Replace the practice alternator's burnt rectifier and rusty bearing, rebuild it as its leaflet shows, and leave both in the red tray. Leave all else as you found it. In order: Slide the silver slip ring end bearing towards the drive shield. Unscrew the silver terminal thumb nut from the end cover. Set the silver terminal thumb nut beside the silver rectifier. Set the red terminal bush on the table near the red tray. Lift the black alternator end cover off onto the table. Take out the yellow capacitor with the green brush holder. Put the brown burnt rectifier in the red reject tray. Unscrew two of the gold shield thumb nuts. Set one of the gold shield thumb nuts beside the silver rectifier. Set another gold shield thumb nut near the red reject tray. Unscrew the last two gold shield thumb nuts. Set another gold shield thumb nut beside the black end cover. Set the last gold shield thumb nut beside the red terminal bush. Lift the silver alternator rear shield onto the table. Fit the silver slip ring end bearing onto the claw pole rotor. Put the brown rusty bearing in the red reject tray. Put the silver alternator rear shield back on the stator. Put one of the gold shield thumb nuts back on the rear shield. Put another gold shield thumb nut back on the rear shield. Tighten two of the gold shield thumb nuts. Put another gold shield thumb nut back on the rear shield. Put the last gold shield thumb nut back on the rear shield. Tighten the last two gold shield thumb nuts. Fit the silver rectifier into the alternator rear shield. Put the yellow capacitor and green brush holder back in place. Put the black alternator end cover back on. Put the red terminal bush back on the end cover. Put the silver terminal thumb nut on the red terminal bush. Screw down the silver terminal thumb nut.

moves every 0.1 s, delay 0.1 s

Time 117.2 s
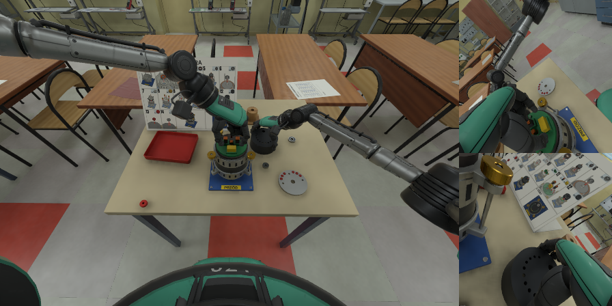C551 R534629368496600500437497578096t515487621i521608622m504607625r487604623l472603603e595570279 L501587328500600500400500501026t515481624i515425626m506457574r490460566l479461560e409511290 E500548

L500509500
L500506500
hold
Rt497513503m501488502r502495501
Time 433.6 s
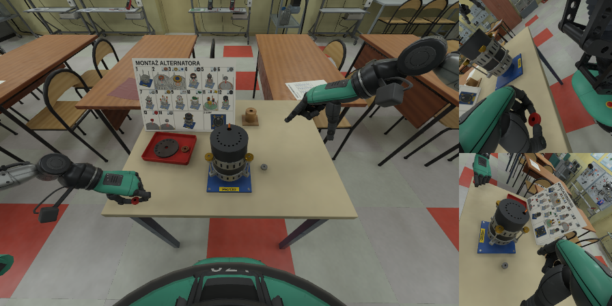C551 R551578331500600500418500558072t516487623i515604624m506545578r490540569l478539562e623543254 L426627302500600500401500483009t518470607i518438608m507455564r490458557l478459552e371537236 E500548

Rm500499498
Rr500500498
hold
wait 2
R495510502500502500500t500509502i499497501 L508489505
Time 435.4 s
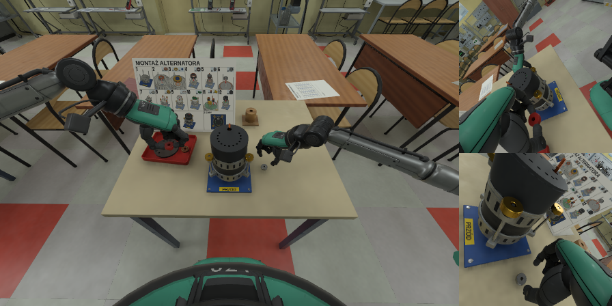C551 R532623337500600499430501571024t515520624i515574625m506544573r490540565l479539559e612561265 L462582322500600500401500483009t518470607i518438608m507455564r490458557l478459552e378543260 E500548

Rt500501500i500498500m500500501r500500501l500500501 L542478523e528499543
R501500500t500505500i500495500m500499499r500500499l501500500 L544487525
Rt500498501i500503501m500500502r500500502l500500501 L546495525
Ri500502500r500500501 L547499526
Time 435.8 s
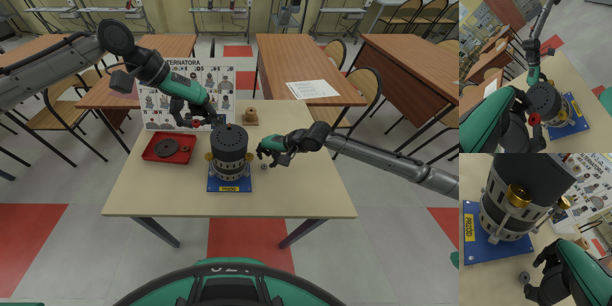C551 R533625337500600500430500571018t515523624i515570625m506543573r490540565l479539559e612563265 L480573332500600499401500483009t518470607i518438608m507455564r490458557l478459552e390543278 E500548

Rl500500501 L545502524
L534507519
L522512512
L510510506
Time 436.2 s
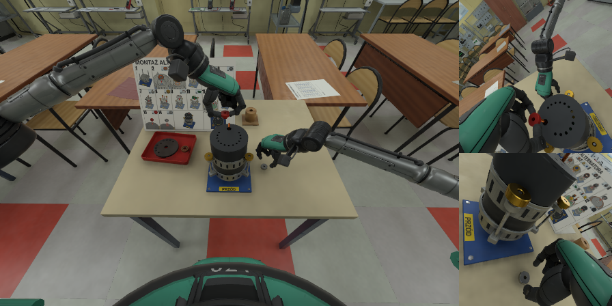C551 R532625337500600500430500571022t515521625i515573625m506544574r490540566l479539560e612563265 L497575341500600499401499483009t518470607i518438608m507455564r490458557l478459552e406544291 E500548

hold
hold
hold
R500508498 L500505499
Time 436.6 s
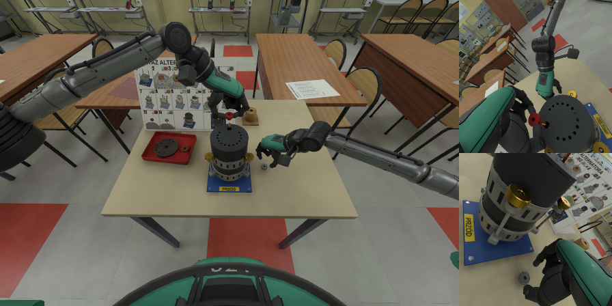C551 R533625337500600500430500571022t515521625i515573625m506544574r490540566l479539560e612563265 L499577342500600500401500483009t518470607i518438608m507455564r490458557l478459552e409545293 E500548

R500516497 L500509500500501500500
R500518498 L499509500
R500515500 L500506500e499500499
R499508500 L500505500e499500499
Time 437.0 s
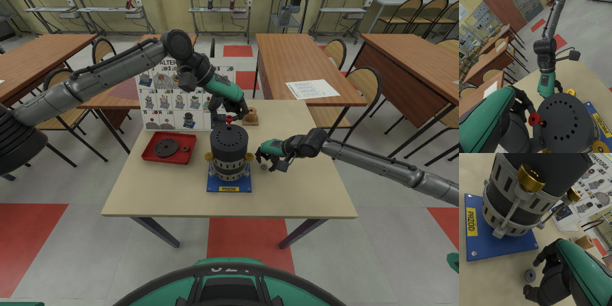C551 R533631336500600500430500571022t515521625i515573625m506544574r490540566l479539560e611565264 L499580342500600500401500484009t518470607i518438608m507455564r490458557l478459552e408546292 E500548

L500504500e499500499
R500500499 L500503499
hold
L499501500
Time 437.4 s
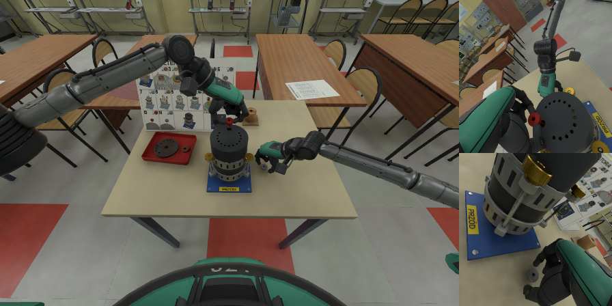C551 R532633336500600500430500571022t515521625i515573625m506544574r490540566l479539560e611566265 L499582342500600500401500484009t517470607i518438608m507455564r490458557l478459552e408547292 E500548

hold
Rt500504500i500498500
Rt500506500i500496500
Rt500506500
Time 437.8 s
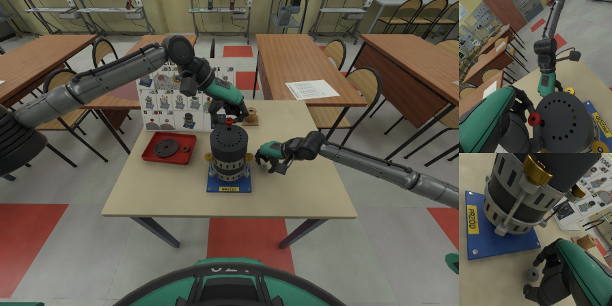C551 R532633336500600500430500571020t515522625i515572625m506544574r490540566l479539560e611566264 L499582342500600500401500484009t517470607i518438608m507455564r490458557l478459552e408547292 E500548

Rt500505500i500496500
Rt500504500i500496500
Rt500504500i500496500
Rt500504500i500496500
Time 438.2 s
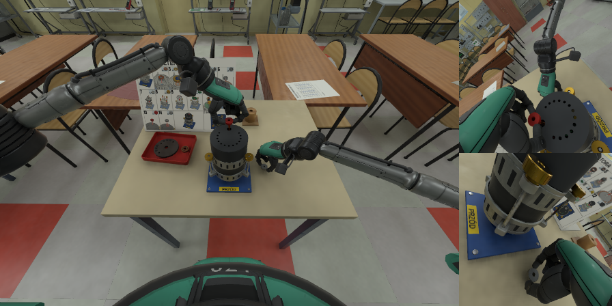C551 R532633336500600500430500571012t515529625i516567625m506544574r490540566l479539560e611566264 L499582342500600500401500484009t517470607i518438608m507455564r490458557l478459552e408547292 E500548

Rt500504500i500496500
Rt499500500i499500500
Rt500506498i500494498m500500499r500500499l500500499
Rt501513496i502488496m500500497r500500497l501500497
Rt502517494i503483495
R500499500t501514495i502487496m500500497r500500497l501501497
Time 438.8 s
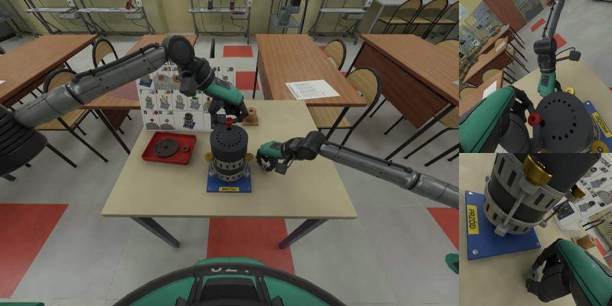C551 R532633336500600500430500571007t515532624i515564625m506544573r490540565l479539559e611566264 L499582342500600500401500484009t517470607i518438608m507455564r490458557l478459552e408547292 E500548

R500497500t500507498i500494499m500500497r500500497l501500497
R501495500t500502500m500500497l500500498
R500489500t500503499i500496499m500500497r500501498l500501498
R499483500t501505499m500500497r500501498
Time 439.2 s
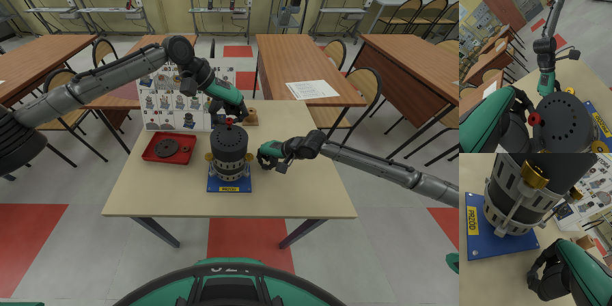C551 R533631336500600500430500571000t515537623i516560624m506544569r490540561l479539555e611565264 L499582342500600500401500484008t517470607i518438608m507455564r490458557l478459552e408547292 E500548

R499480500t501506498i501495498
R500481500t501507498i501494498m500500498r500501498l500501499
R500488500t500508497i501492497
Rt500509497m500500498r500501498l500500499
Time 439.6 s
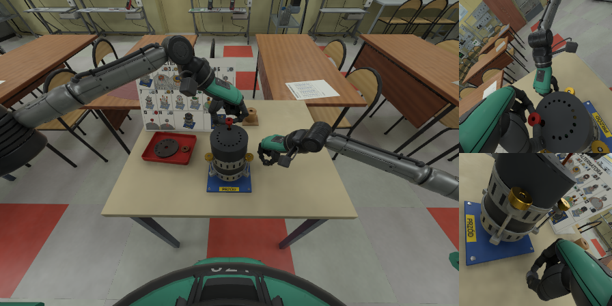C551 R532624336500600500430500571000t516537623i516559624m507544566r490541560l479541554e612563264 L499582342500600500401500484009t517470607i518438608m507455564r490458557l478459552e408547292 E500548

Rt501510496i502490496m500501498l500500499
Rt501511496m500501498r499501498l500500498
hold
Rm500500499l500501499 L500505500
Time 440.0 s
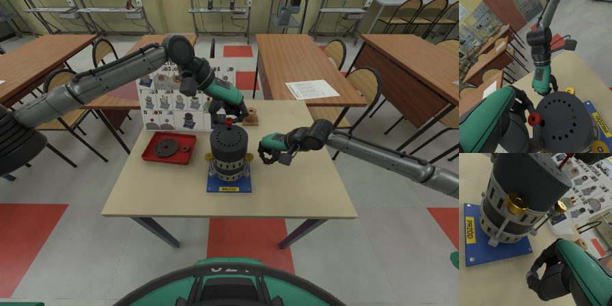C551 R532623337500600500430500571000t515537623i516559624m507545564r490542558l478541552e612562264 L499582342500600500401500484009t517470607i518438608m507455564r490458557l478459552e408547292 E500548

Rr500501499 L500509500
Rm500500499 L499511500
L499510499
L500509499
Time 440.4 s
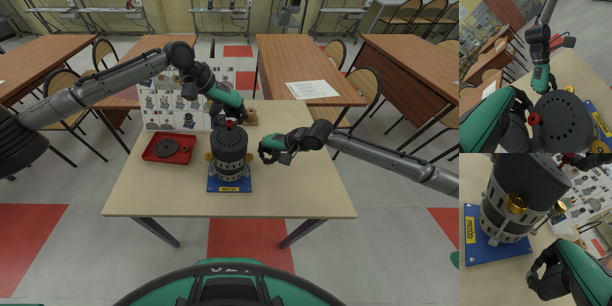C551 R532623337500600500430500571000t515537623i517559624m507545563r490543556l478542551e612562264 L499585342500600500401500484008t517470606i518437608m507455564r490458557l478459552e408548292 E500548

L500506499
L499504499
L499504499
hold
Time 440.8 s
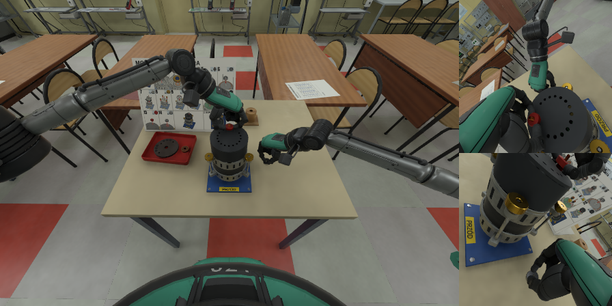C551 R532623336500600500430500571000t515537623i517559624m507545563r490543556l478542551e612562264 L499588342500600500401500484008t517470606i518437608m507455564r490458557l478459552e408549291 E500548

hold
R500508500 Lt501499499i501504498r500499500
R500516500 Lt501500500i500502500r500499500
R500517499 Lt500501500i500499500r500501500
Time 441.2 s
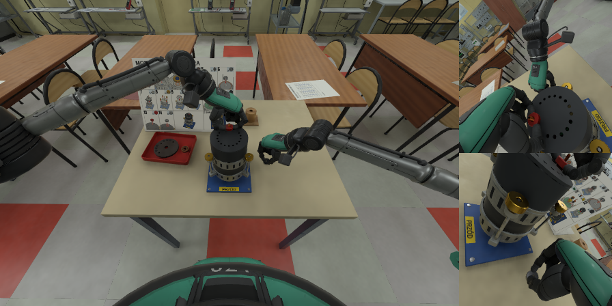C551 R532624337500600500430500571000t515537623i517559624m507545563r490543556l478542551e612563264 L499588343500600500401500484008t517470606i518437608m507455564r490458557l478459552e408549291 E500548

R500513499 Lt500502500r500501500
R500508500 Lt500502500i500498500
R499505500 Lt500503500i500498500
R499504500 Lt499506500i499494500m500500502r500500501l500501501
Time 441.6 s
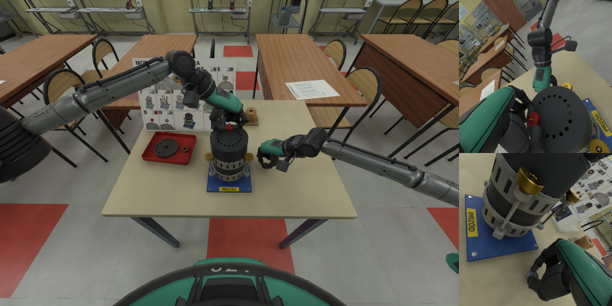C551 R533630337500600500430500571000t515537623i517559624m507545563r490543556l478542551e611565264 L499588342500600500401500484011t517471606i518436607m507455564r490459557l478459552e408550291 E500548

R500503500 L500499500t499513501i498487500m500501505r500501504l501502503
L500490500t497519504i496479504m500501507l501502503
L500478500t496523512i497473513m500501507l501501505
R500500500 L500470500t498515516i499481517r500500502l500500504
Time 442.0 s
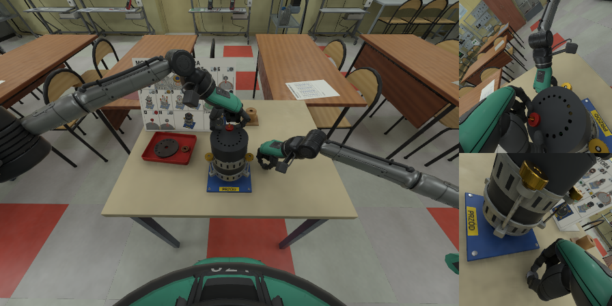C551 R532632337500600500430500571000t515537623i517559624m507545563r490543556l478542551e611565264 L499587342500600500401500484029t516484608i516423608m507456569r490460561l479460554e408549291 E500548

L497470499500499500500t503514513r500500502
L482477497500495500500t502511506i501495505m499500501r500500502l500500502e485489493
L464485494500491500500t501510501i501492500r500500502e469491481
L451493492500489500500t499508499m500500501r500500502e461494472
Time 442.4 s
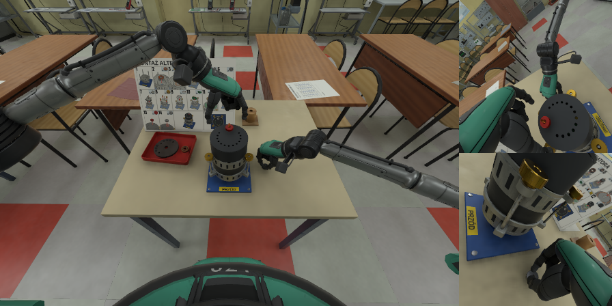C551 R532632337500600500430500571000t515537623i517559624m507545563r490543556l478542551e610566264 L495576342500600500402500481060t516505624i515402625m507457573r490460563l478461558e405544291 E500548

L446498491500488500500r500500502
L445502491499487500500
Rt501506498i500494498 L446504492499487500500
Rt501502500i500499500 L446507492499487500500
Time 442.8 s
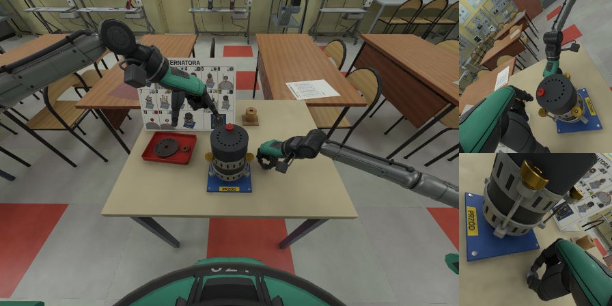C551 R532632337500600500430500571000t515537623i517559624m507545563r490543556l478542551e611565264 L473574338501600501407501463071t515512623i515395624m506457574r490460565l478461559e389542277 E500548

L448509492499488501500
Rt500502499 L455510492500490501500
Rm500500501 L465509494500492500500
Ri500498499 L480505497499495500500
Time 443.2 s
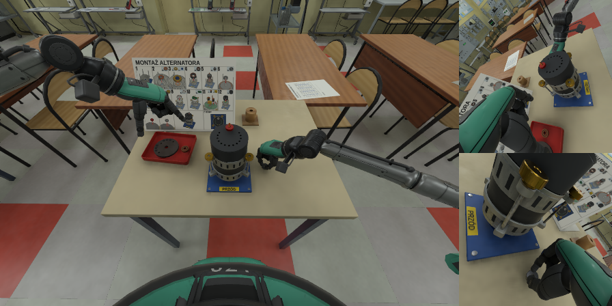C551 R532632337500600500430500571000t516537623i516560624m507545563r490543556l478542551e611565264 L451578335500600500415500447072t515512623i515395624m506457574r490460566l478461559e377541259 E500548

hold
hold
hold
R500500499
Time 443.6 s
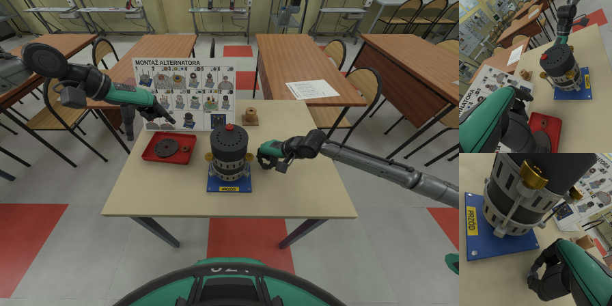C551 R532632337500600500430500571000t515537623i516560624m507545564r490543556l478542551e611565264 L446579334501600500418500443072t515512623i515395624m506457574r490460566l478461559e376540255 E500548

R500501499
hold
R500501500
hold
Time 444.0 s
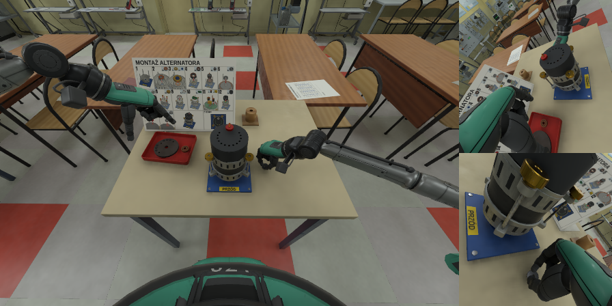C551 R533632337500600500430500571000t515537623i516560624m507545564r490543556l478542551e611566264 L446579334500600500417500444072t515512623i515395624m506457574r490460566l478461559e376540255 E500548

Rt501503499i500497499
Rt501504499i500496499
Rt501499500i500501500m500500502r500499502l501499502
Rt500491501i499508501m500499506r500499503
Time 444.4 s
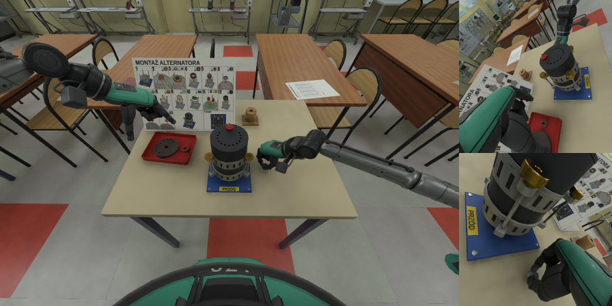C551 R532632337500600500430500571000t515537623i516559624m507545564r490543556l478542551e611566264 L446579334500600500417500444072t515512623i515395624m506457574r490460566l478461559e376540255 E500548

Rt500485502i499513502m500499509r500498508l501498507
Rt500485502i499512502r500498507
Rm499500505
Rt500496500i500502500r500500502l500499502
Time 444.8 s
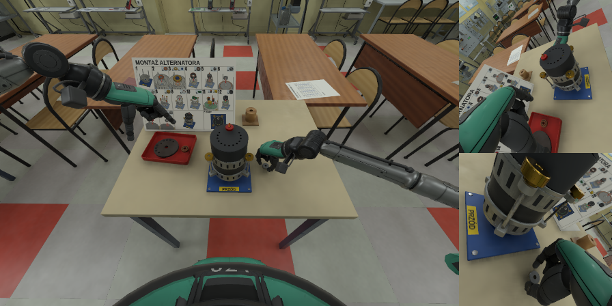C551 R532632336500600500430500571018t515524624i515571626m507544572r490541563l479540557e611566264 L446579334500600500417500444072t515512623i515395624m506457574r490460566l478461559e376540255 E500548

Rr500500502
Rm500500501
Rr500500501l500500501
R500499500
R500494500
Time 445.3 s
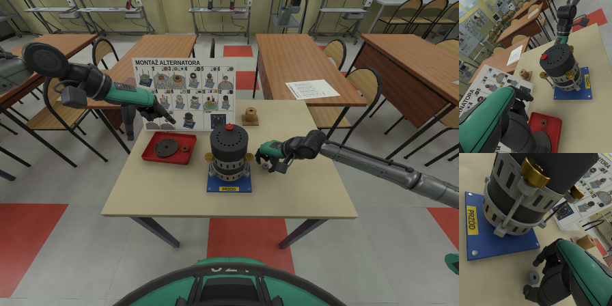C551 R532632336500600500430500571023t515521624i515573626m506544574r490540566l478539559e611566264 L446579334500600500417500444072t515512623i515395624m506457574r490460566l478461559e376540255 E500548

R500489500
R500487499e503492501
R500488499
R500493500
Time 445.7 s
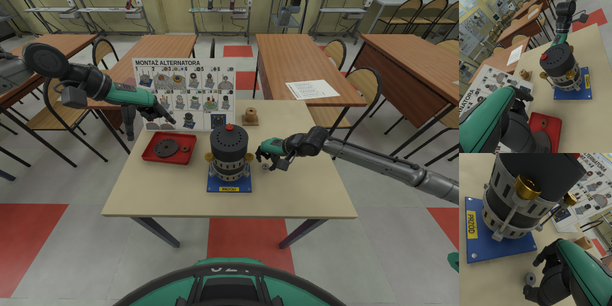C551 R532628336500600500430500571023t515521624i515573626m506544574r490540566l478539560e612564264 L446579334500600500417500444072t515512623i515395624m506457574r490460566l478461559e376540255 E500548

R500498500
hold
hold
R503507503
R505515506
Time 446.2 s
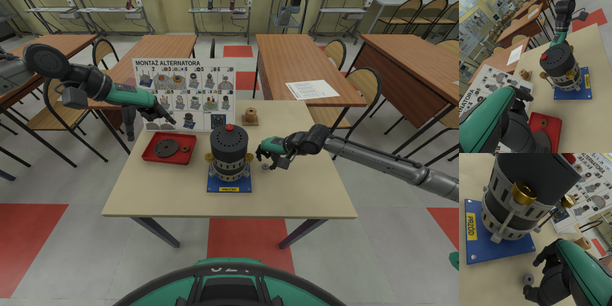C551 R532627336500600500430500571023t515521624i515573626m506544574r490540566l478539560e612563265 L446579334500600500417500444072t515512623i515395624m506457574r490460566l478461559e376540255 E500548

R504518504
R501516501
R500509500
R500503500501500500500
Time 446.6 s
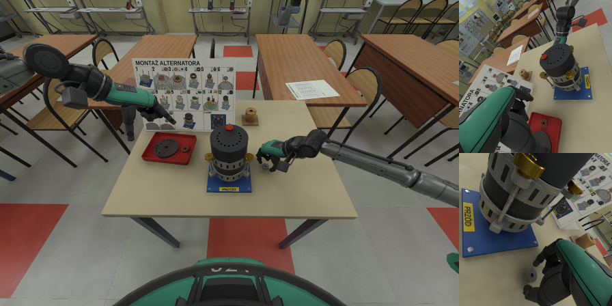C551 R534634338500600499430500571023t515521624i515573626m506544574r490540566l478539560e610565265 L446579334500600500417500444072t515512623i515395624m506457574r490460566l478461559e376540255 E500548

hold
hold
Rt500503500i500496500
Rt500505500i500494500
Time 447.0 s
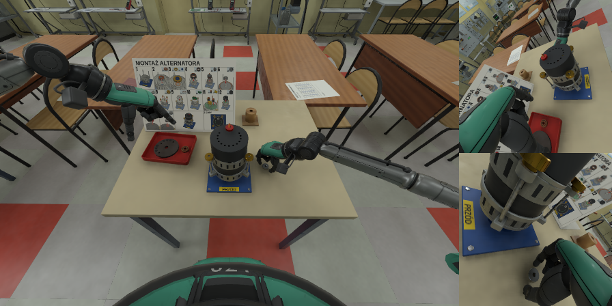C551 R534635338500600500430500571023t515521624i515573626m506544574r490540566l478539560e610566265 L446579334500600500417500444072t515512623i515395624m506457574r490460566l478461559e376540255 E500548

Rt500505500i500494500
Rt500505500i500494500
Rt500504500i500494500
Rt500504500i500494500
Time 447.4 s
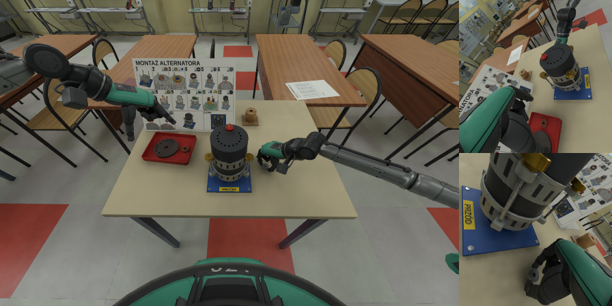C551 R534635338500600500430500571013t515527624i515566626m506544574r490540566l478539560e610566265 L446579334500600500417500444072t515512623i515395624m506457574r490460566l478461559e376540255 E500548

Rt499504500i500493500
Rt500503499i501495498
Rt501510497i502489496m500500498r500500498l501500498
Rt502517495i503484494m500500497r500500497
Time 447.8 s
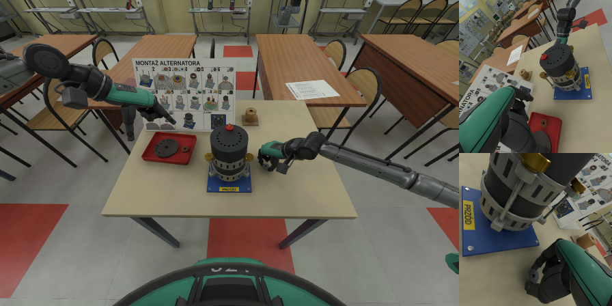C551 R534635338500600500430500571011t515527625i516562626m506544575r490540566l478539560e610566265 L446579334500600500417500444072t515512623i515395624m506457574r490460566l478461559e376540255 E500548

R500499500t502519494i502484494l501500497
R500496500i502484494m500500497r500500497l501500497
R500492500i502483494m500500497r500500497
R500487500m500500497r500500497l501500498
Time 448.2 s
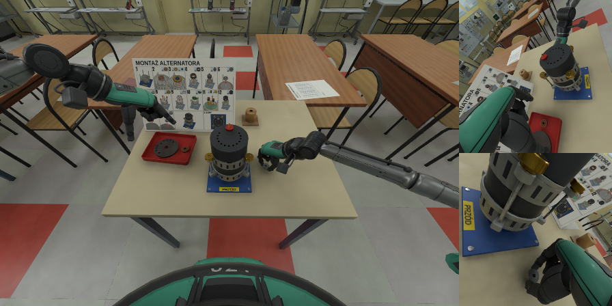C551 R534634338500600500430500571009t515529624i515562625m506544571r490540563l479539556e611566265 L446579334500600500417500444072t515512623i515395624m506457574r490460566l478461559e376540255 E500548

R500483500t501517495m500500497r500500497l500500498
R500480500
R500481499i503483494m500500497r500501497l500500498
R500488499
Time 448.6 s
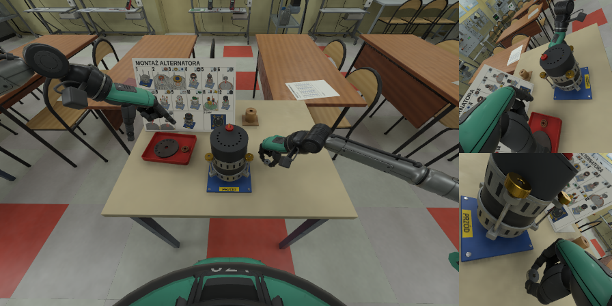C551 R534626338500600500430500571009t515529624i515562625m506544568r490540560l479539554e612563265 L446579334500600500417500444072t515512623i515395624m506457574r490460566l478461559e376540255 E500548

Rm500500497r500501498l500501498
hold
Rm500500497r500501498
R500498500500499500500
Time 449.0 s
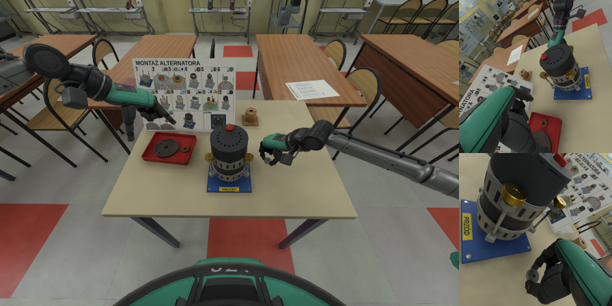C551 R534624338500600500430500571009t515529624i516562625m506544565r490541557l479540552e612562264 L446579334500600500417500444072t515512623i515395624m506457574r490460566l478461559e376540255 E500548

R499486500500496500500m500501498r499501499l500501499
R498472500500492500500
R498460500500488500500
R498453500499485500500
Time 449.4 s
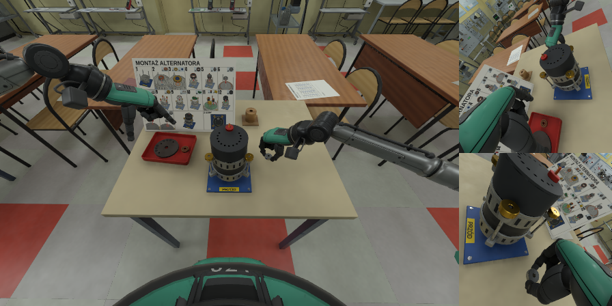C551 R533616338500600501424500565009t515529624i516562625m506545562r490542556l478541551e613560265 L446579334500600500417500444072t515512623i515395624m506457574r490460566l478461559e376540255 E500548

R497449500499484500500
R497448500500484500500e499484511
R497448500500484500500e497484513
R495449500499484500500
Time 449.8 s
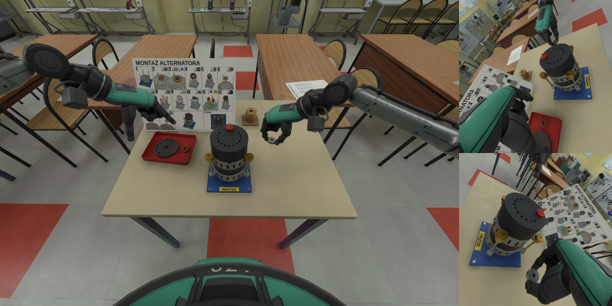C551 R532595338500600501411500546009t515529624i516562625m506545562r490542556l478541551e613554269 L446579334500600500417500444072t515512623i515395624m506457574r490460566l478461559e376540255 E500548

R487455500499483500500
R478464501499482500500
R465477502499483500500
R455487503500483500500
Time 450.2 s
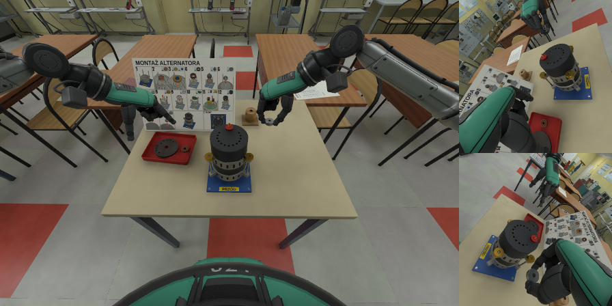C551 R525577339500600500402500521009t515529624i516562625m506545562r490542556l478541551e608550277 L446579334500600500417500444072t515512623i515395624m506457574r490460566l478461559e376540255 E500548

R450495503500484500500
R450499503500485500500e461498528
R459502502500488500500
R471503501501492500500
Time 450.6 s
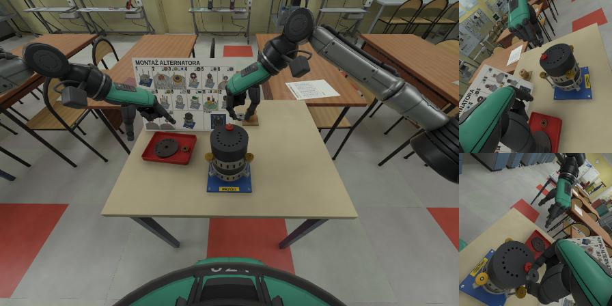C551 R504575340500600500400500498009t515529624i516562625m506545562r490542556l478541551e592549291 L446579334500600500417500444072t515512623i515395624m506457574r490460566l478461559e376540255 E500548

R486503501501496500500
R496501500
R501499500500500501500
R501499500
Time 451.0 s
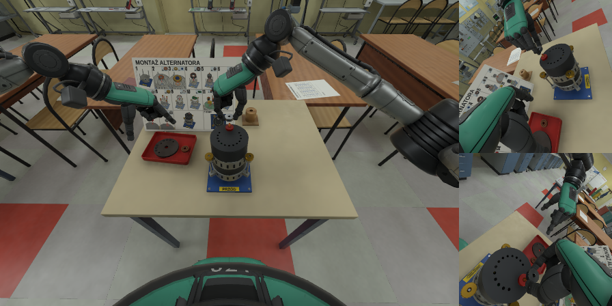C551 R499576340500600500400500492009t515529624i516562625m506545562r490542556l478541551e585549295 L446579334500600500417500444072t515512623i515395624m506457574r490460566l478461559e376540255 E500548

hold
R500501500
R500504500
R501507500
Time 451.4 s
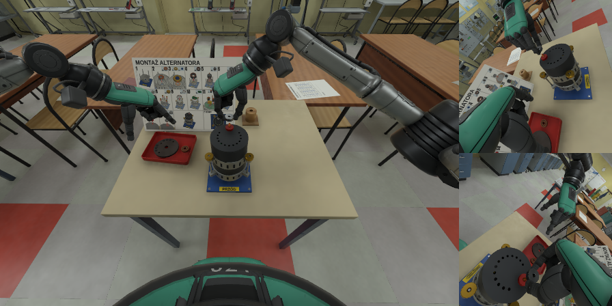C551 R499576340500600500400500492009t515529624i516562625m506545562r490542556l478541551e585550294 L446579334500600500417500444072t515512623i515395624m506457574r490460566l478461559e376540255 E500548

R501507500
R501506500
R500505500
R500504500
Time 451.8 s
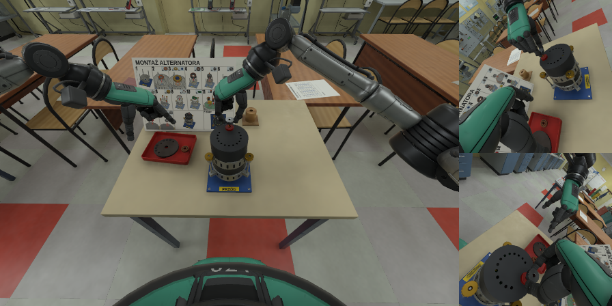C551 R499580340500600500400500492009t515529624i516562625m506545562r490542556l478541551e585551294 L446579334500600500417500444072t515512623i515395624m506457574r490460566l478461559e376540255 E500548

hold
hold
hold
R500501500
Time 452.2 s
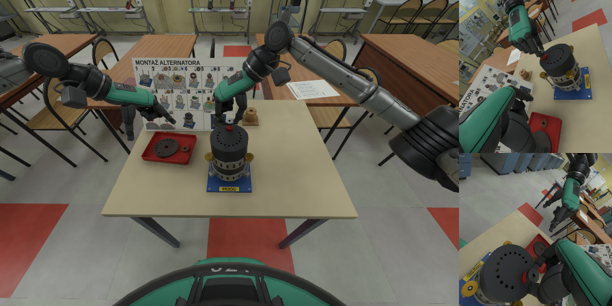C551 R499580340500600500400500492009t515529624i516562625m506545562r490542556l478541551e585552294 L446579334500600500417500444072t515512623i515395624m506457574r490460566l478461559e376540255 E500548

R500503500
R500503499
R500502499
R500501500500506500500
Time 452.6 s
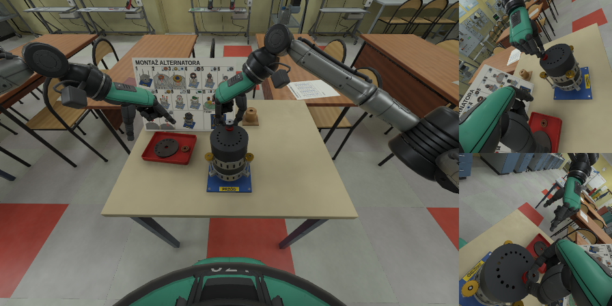C551 R499581340500600500400500492009t515529624i516562625m506545562r490542556l478541551e585552294 L446579334500600500417500444072t515512623i515395624m506457574r490460566l478461559e376540255 E500548

R500500500500513500500
R500500500500519500500t503517495r500501500l500501500
R500500500500522500500
R501500500500525500500
